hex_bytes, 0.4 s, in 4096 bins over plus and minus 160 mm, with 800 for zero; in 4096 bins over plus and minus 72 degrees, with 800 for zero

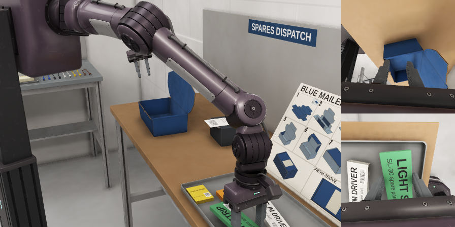R 161 554 735, 0 100 0, -90 0 -44, 55. L -138 417 1714, 20 88 -43, 98 -19 7, 34. Base. Camera 1447, -1 34 94, 100 3 0

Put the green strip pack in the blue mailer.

6D77D940780880780F9507FE7FB7FD800800800B02800800800
